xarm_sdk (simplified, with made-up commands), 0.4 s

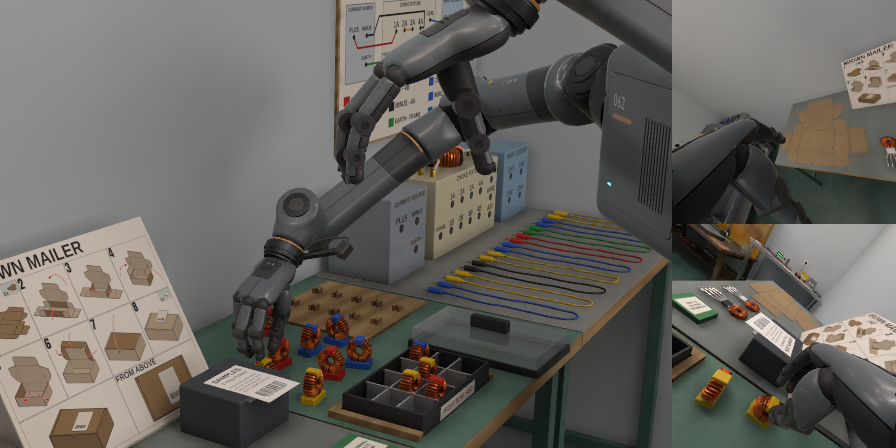R 576 -292 75, 7 7 -100, 65 75 10, 28, tips 17 25 124, 26 69 124, 6 70 124, -13 40 66. L 493 352 503, 0 0 -100, -100 0 0, 96, tips 17 13 122, 29 -106 123, 6 -107 125, -18 -107 121. Base. Camera 690 1203 687, -14 -95 -27, -99 14 1
right.set_servo_cartesian([576.5, -292.1, 74.9, 174.4, 0.5, 139.3])
right.set_gripper_position(248)
right.move_thumb(17.0, 24.7, 123.9)
right.move_index(25.5, 68.8, 124.4)
right.move_middle(5.6, 69.6, 124.4)
right.move_ring(-13.1, 39.9, 66.5)
left.set_servo_cartesian([493.2, 351.8, 503.2, 180.0, 0.0, -90.0])
left.set_gripper_position(850)
left.move_thumb(16.8, 12.7, 122.0)
left.move_index(29.1, -106.0, 123.5)
left.move_middle(5.6, -106.9, 124.6)
left.move_ring(-18.0, -107.0, 121.0)
base.move(0.0, 0.0, 0.0)

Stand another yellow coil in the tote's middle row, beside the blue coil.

right.set_servo_cartesian([573.0, -293.1, 51.8, 174.4, 0.4, 139.7])
right.set_gripper_position(149)
right.move_thumb(17.0, 30.7, 123.0)
right.move_index(25.4, 63.1, 124.4)
right.move_middle(5.6, 62.7, 124.4)
right.move_ring(-13.2, 40.1, 66.3)
left.set_servo_cartesian([493.4, 351.9, 503.1, 180.0, 0.0, -90.0])
base.move(-0.1, -0.1, 0.0)
